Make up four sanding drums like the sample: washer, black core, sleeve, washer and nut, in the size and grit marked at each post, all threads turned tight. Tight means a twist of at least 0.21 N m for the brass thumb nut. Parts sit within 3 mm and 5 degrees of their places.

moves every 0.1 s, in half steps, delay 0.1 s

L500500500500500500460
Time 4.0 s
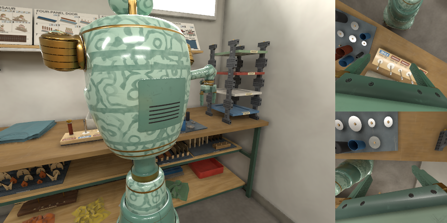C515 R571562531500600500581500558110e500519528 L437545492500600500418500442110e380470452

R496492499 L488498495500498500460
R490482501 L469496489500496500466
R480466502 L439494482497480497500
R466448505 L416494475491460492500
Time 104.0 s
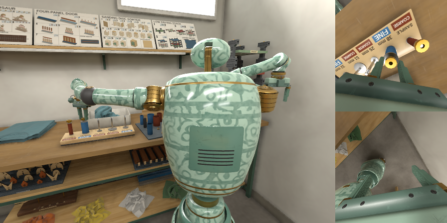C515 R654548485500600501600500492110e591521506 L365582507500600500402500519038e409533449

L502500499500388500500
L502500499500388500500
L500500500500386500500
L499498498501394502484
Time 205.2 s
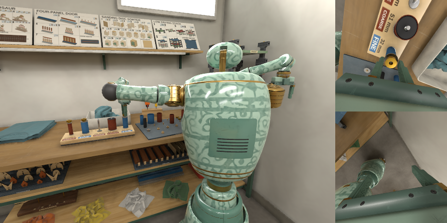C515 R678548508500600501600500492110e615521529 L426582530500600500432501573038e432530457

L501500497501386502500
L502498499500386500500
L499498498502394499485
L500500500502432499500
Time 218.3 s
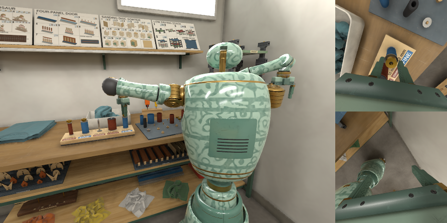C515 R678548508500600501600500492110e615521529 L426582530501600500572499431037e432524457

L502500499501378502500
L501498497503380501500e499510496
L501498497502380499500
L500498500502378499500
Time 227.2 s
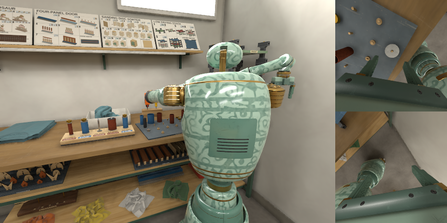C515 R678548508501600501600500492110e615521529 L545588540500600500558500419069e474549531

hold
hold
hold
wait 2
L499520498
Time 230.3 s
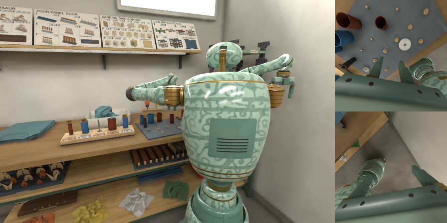C515 R678549508500600501600500492110e615521529 L510576543501600500585499447042e447540510

hold
L518512496500486500527
L541526495500470500500
L559540495500450500500
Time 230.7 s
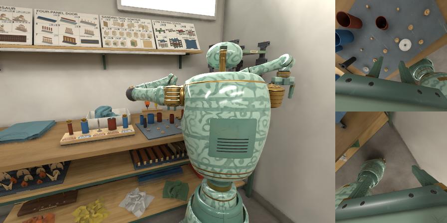C515 R678548508501600501600500492110e615521529 L512578543501600500588499453068e450542512

L568544495500440500500
L559538493500454500500
L544528494500476500500
L527516498
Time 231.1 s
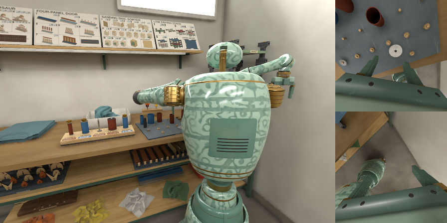C515 R678549508501600501600500492110e615521529 L525587542500600500599500485069e458550520

L512508498
L504502499
hold
hold
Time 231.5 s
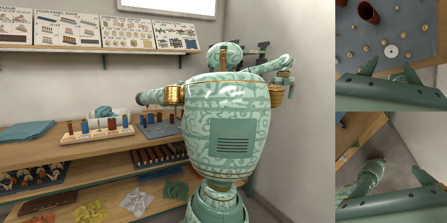C515 R678549508500600501600500492110e615521529 L527588542500600500599500487069e459551521

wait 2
L501514497
L501534497
L501554497
L500568500
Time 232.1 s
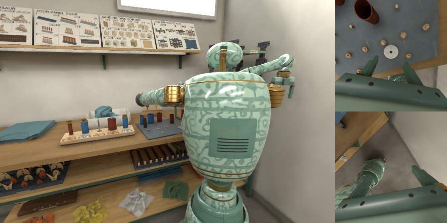C515 R678549508500600501600500492110e615521529 L527593542500600500599500487069e459554520

L499572498
L499566498
L500546500
L500528500
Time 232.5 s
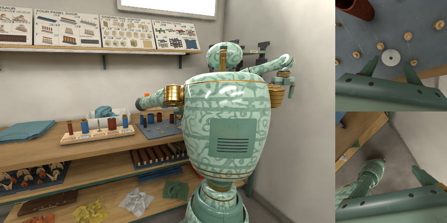C515 R678549508500600501600500492110e615521529 L527607542500600499599500487069e459561517

L500514500
L499508498501500502473
hold
hold
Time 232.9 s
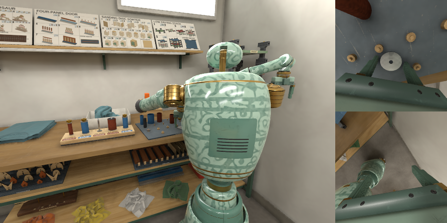C515 R678548508500600501600500492110e615521529 L527610542500600500599500487057e459562517

hold
L500496500
L500480500
L500456500
L502418499
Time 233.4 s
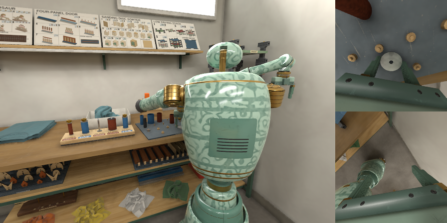C515 R678549508500600501600500492110e615521529 L527608542500600500599500487057e459560518

L497388499499498498500
L481386500e490444508
L457402503500494500500
L418430506500488500500
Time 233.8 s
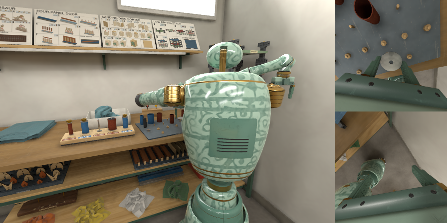C515 R678549508500600501600500492110e615521529 L525587542500600500599500488057e457549519

L386452506500480500500
L369470498500478500500
L364478490499476503500
L365486474499476503500
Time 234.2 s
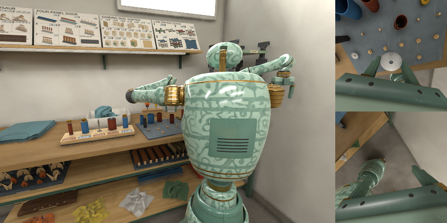C515 R678548508500600501600500492110e615521529 L501578542501600500600499501057e441541500

L368492463501476502500
L367496455501476502500
L369496452501476502500
L371498452500476500500
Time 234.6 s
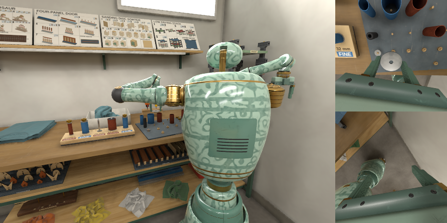C515 R678548508500600501600500492110e615521529 L474577534500600500598500519057e432534472

L371498454498476501500
L371498454499476503500
L371498454501476502500e509476417
L370498456501476502500e510484434
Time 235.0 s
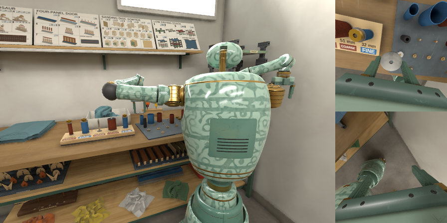C515 R678549508500600501600500492110e615521529 L447576525501600500594500535057e433526451

L371498458501478502500e510486453
L374498463499482503500e507490470
L384498468499486503500
L415500477
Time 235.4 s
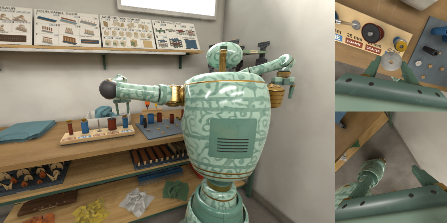C515 R678549508500600501600500492110e615521529 L421576516501600500587499549057e434524444

L445500486
L471500495
L487498498
L496498499
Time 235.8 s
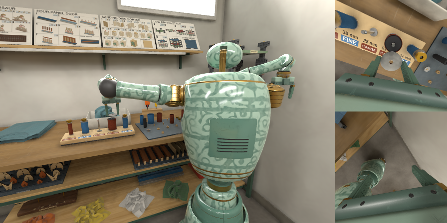C515 R678548508500600501600500492110e615521529 L410577513500600500586500550057e434523444

hold
hold
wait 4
L496500508
L491502518
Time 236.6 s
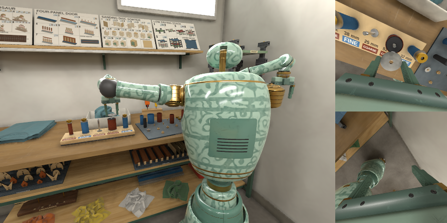C515 R678548508500600501600500492110e615521529 L410576514500600500586500550057e434523445

L484504528
L481506533
L483508531
L488512523
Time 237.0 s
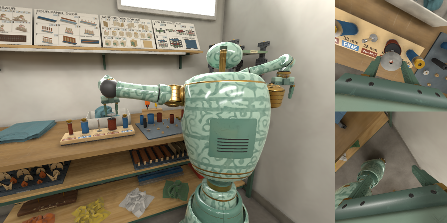C515 R678548508500600501600500492110e615521529 L407578520500600500586500550057e433525452

L494512513
L499512503
L499512498
L499512498
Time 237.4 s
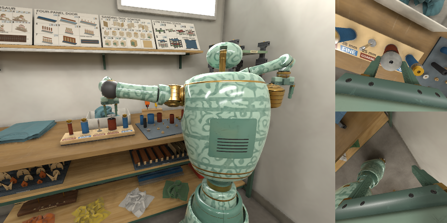C515 R678548508500600501600500492110e615521529 L405581522500600500586500550057e432526454

L500510500
L502508499
L502508499
L499508498
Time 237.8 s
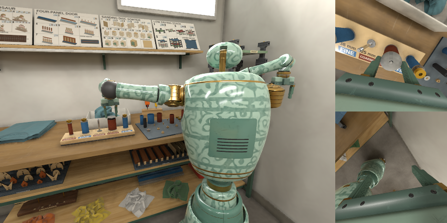C515 R678548508500600501600500492110e615521529 L405583522500600500586500550057e432526454

L500506500
L500504500
hold
hold
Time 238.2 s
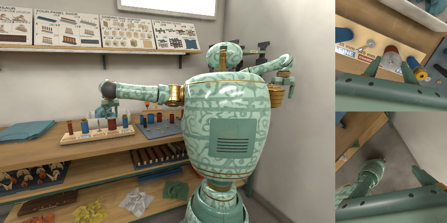C515 R678548508500600501600500492110e615521529 L405585522500600500586500550057e432527454

L501500497
hold
hold
L500498500500500500512
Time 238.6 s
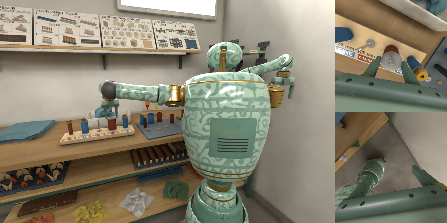C515 R678548508500600501600500492110e615521529 L405585522500600500586500550057e432527454

hold
hold
hold
L499496498
L499476498
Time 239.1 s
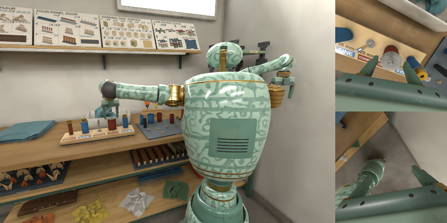C515 R678548508500600501600500492110e615521529 L405585522500600500586500550069e432527454

L504456501500500500473
L525448513e499500509
L552456529
L585476548500504500500
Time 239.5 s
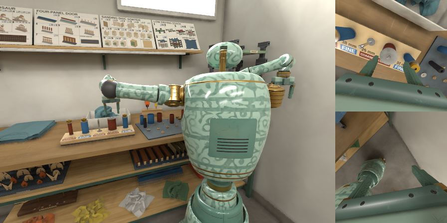C515 R678548508501600501600500492110e615521529 L410575525500600500586500550069e432526455

L610496561499506498500
L621504568499508498500
L623504569500508500500
L625504569502508499500
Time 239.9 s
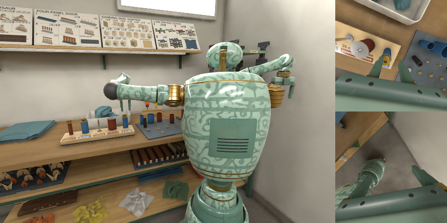C515 R678548508501600501600500492110e615521529 L434575539499600499589501546042e432531467

L625500569501506497500
L623500569499506498500
L623500569499508498500e533540609
L623500569502508499500e541524607
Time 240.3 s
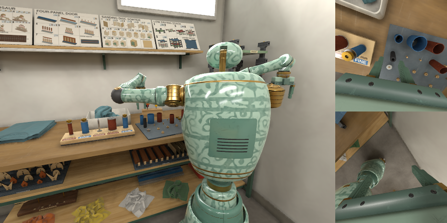C515 R678548508501600501600499492110e614521529 L460575553500600499591500541042e436540488

L623498567502508499500e548506602
L625500567499508498500e556494600
L623500569499508498500e565488597
L623502567502508499500e575490593
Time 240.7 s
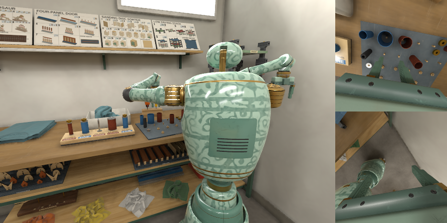C515 R678549508501600501600499492110e614521529 L486575568500600499593500536042e447540509

L623504569502508499500e584490588
L621516568502506499500
L618530567502506499500
L610546561501506497500
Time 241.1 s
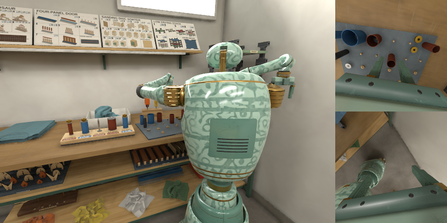C515 R678549508501600501600499492110e615521529 L511578582499600499595501531042e466539528

L598554554501506497500
L572546540
L544532526
L521518514
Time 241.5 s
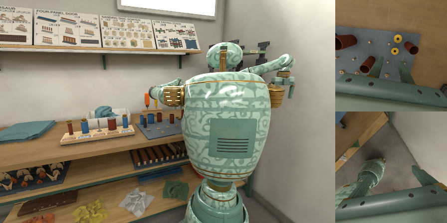C515 R678549508501600501600500492110e615521529 L527587591500600499596500529042e482543535

L511510507e509496503
hold
hold
hold
